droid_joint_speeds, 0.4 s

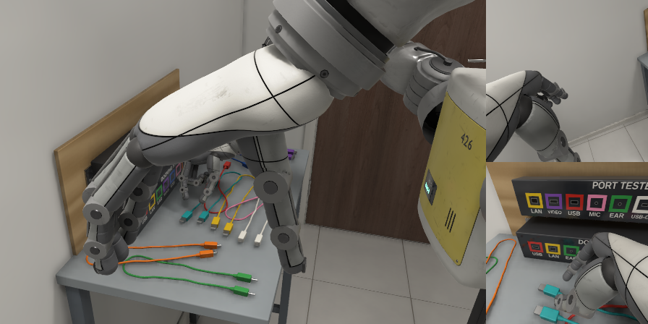R joints 94 75 -112 119 -152 30 -46, 594 -212 46, 14 56 -82, 97 -24 0, 13, tips 15 30 134, 17 71 136, 7 47 80, -11 44 71. L joints 100 109 -66 109 -77 82 -154, 463 403 396, 0 0 -100, -100 0 0, 104, tips 9 10 133, 25 -112 135, 6 -113 135, -11 -113 131. Torso joints 674. Base. Camera 423 642 585, 6 -89 -46, -100 -9 4

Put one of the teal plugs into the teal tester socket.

[-0.09, -0.09, 0.10, 0.00, -0.03, 0.19, 0.11, 0.87, 0.000, 0.000, 0.000, 0.000, 0.000, 0.000, 0.000, 0.000, 0.000, 0.000, 0.000, 0.000, 0.00, 0.00, 0.00, 0.00, 0.00, 0.00, 0.00, 0.00, 0.000, 0.000, 0.000, 0.000, 0.000, 0.000, 0.000, 0.000, 0.000, 0.000, 0.000, 0.000, 0.000, 0.000, 0.000, 0.000]
